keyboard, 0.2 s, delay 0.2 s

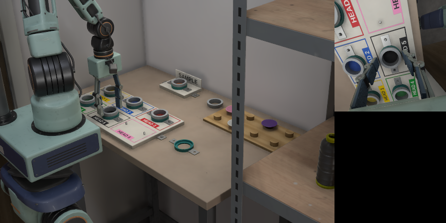R -234 824 1625, 1 100 0, -75 1 -66, 64. Base. Camera 876, -2 47 88, 100 5 0

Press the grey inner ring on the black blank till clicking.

-
